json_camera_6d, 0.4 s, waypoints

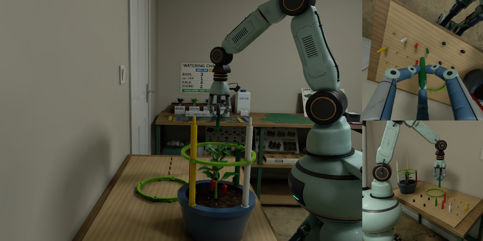R 160 -21 1318, -3 98 19, -10 19 -98, 10, tips 0 -14 145, 11 6 146, -11 7 145. Base. Camera 1257, 2 -98 -19
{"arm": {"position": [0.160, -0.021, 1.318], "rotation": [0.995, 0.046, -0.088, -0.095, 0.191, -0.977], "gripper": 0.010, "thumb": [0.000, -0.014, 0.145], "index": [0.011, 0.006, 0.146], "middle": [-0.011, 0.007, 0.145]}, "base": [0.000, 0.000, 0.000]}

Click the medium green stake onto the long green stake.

{"arm": {"position": [0.163, -0.044, 1.166], "rotation": [0.995, 0.043, -0.088, -0.094, 0.182, -0.979], "gripper": 0.000, "thumb": [0.000, 0.000, 0.138], "index": [-0.006, -0.003, 0.135], "middle": [0.005, -0.003, 0.134]}, "base": [0.000, 0.000, 0.000]}
